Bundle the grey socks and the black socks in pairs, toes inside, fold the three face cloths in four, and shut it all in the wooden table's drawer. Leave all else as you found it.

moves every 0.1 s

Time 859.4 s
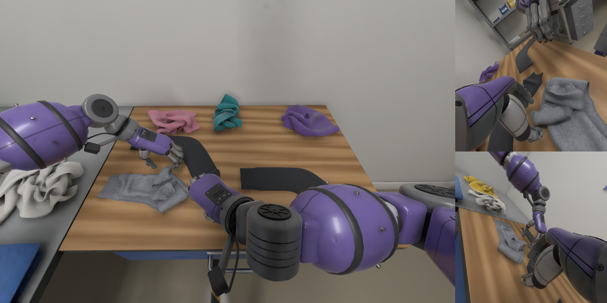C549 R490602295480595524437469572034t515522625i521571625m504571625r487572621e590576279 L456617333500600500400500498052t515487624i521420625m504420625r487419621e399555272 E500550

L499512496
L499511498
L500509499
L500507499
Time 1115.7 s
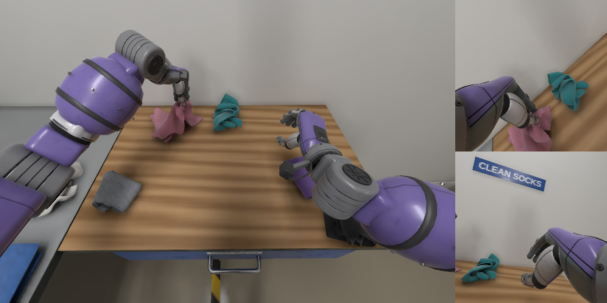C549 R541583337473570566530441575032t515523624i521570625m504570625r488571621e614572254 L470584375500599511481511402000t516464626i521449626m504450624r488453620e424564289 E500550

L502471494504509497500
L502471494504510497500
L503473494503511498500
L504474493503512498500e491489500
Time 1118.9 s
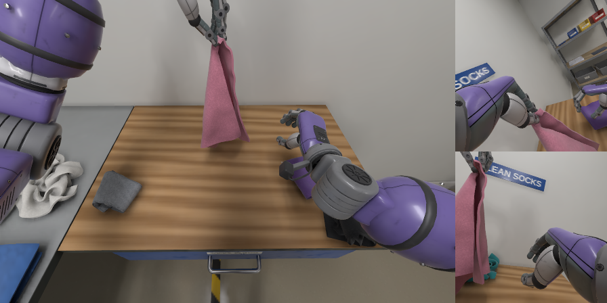C549 R541583337473570566530441575032t515523624i521570625m504570625r488571621e614572254 L500533352538591518418542460000t517463625i521449626m504451623r488453620e427550295 E500550

hold
hold
hold
hold
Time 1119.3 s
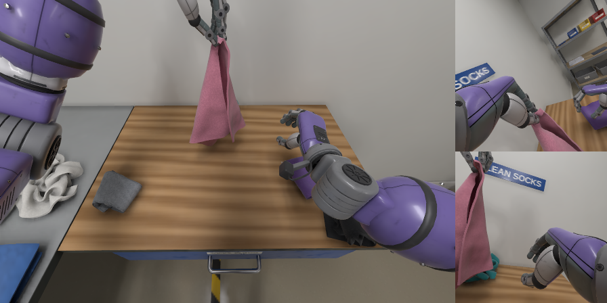C549 R541583337473570566530441575032t515523624i521570625m504570625r488571621e614572254 L500533352538591518418542460000t517463625i521449626m504451623r488453620e427550295 E500550

hold
hold
hold
hold
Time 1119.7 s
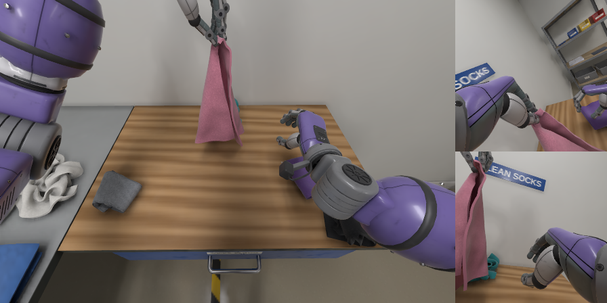C549 R541583337473570566530441575032t515523624i521570625m504570625r488571621e614572254 L500533352538591518418542460000t517463625i521449626m504451623r488453620e427550295 E500550

hold
hold
hold
hold
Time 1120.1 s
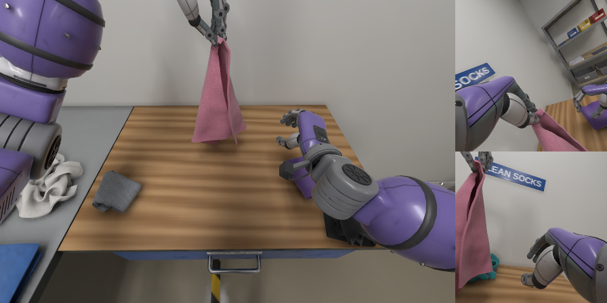C549 R541583337473570566530441575032t515523624i521570625m504570625r488571621e614572254 L500533352538591518418542460000t517463625i521449626m504451623r488453620e427550295 E500550

hold
hold
hold
hold
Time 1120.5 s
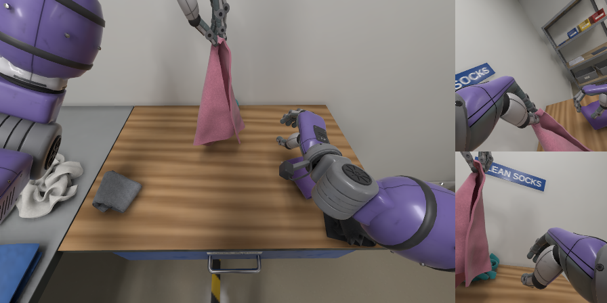C549 R541583337473570566530441575032t515523624i521570625m504570625r488571621e614572254 L500533352538591518418542460000t517463625i521449626m504451623r488453620e427550295 E500550

hold
hold
hold
hold
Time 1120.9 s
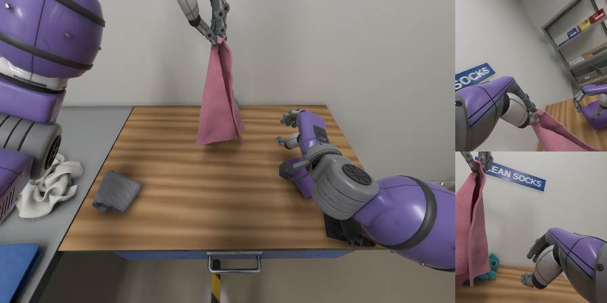C549 R541583337473570566530441575032t515523624i521570625m504570625r488571621e614572254 L500533352538591518418542460000t517463625i521449626m504451623r488453620e427550295 E500550

hold
hold
hold
hold
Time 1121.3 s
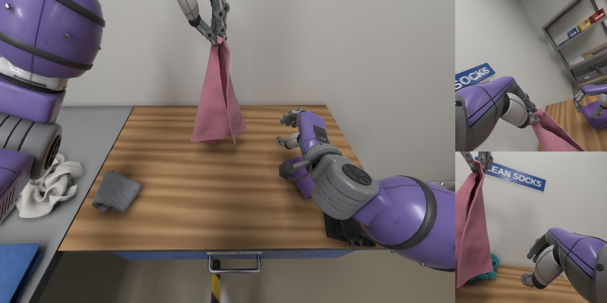C549 R541583337473570566530441575032t515523624i521570625m504570625r488571621e614572254 L500533352538591518418542460000t517463625i521449626m504451623r488453620e427550295 E500550

hold
hold
hold
hold
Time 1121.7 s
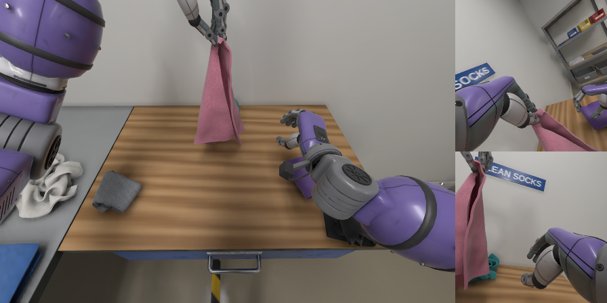C549 R541583337473570566530441575032t515523624i521570625m504570625r488571621e614572254 L500533352538591518418542460000t517463625i521449626m504451623r488453620e427550295 E500550

hold
hold
hold
hold
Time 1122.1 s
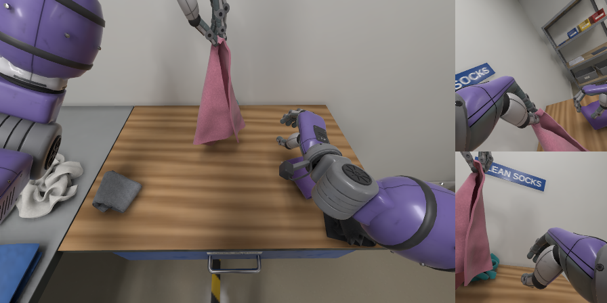C549 R541583337473570566530441575032t515523624i521570625m504570625r488571621e614572254 L500533352538591518418542460000t517463625i521449626m504451623r488453620e427550295 E500550

hold
hold
hold
hold
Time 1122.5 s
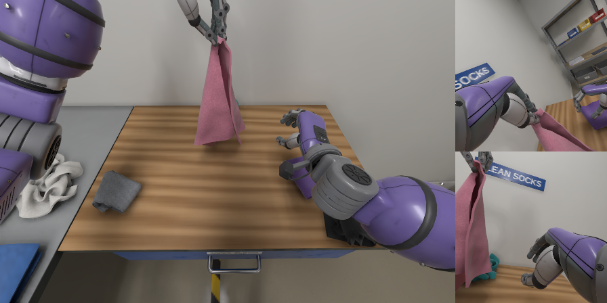C549 R541583337473570566530441575032t515523624i521570625m504570625r488571621e614572254 L500533352538591518418542460000t517463625i521449626m504451623r488453620e427550295 E500550

hold
hold
hold
hold
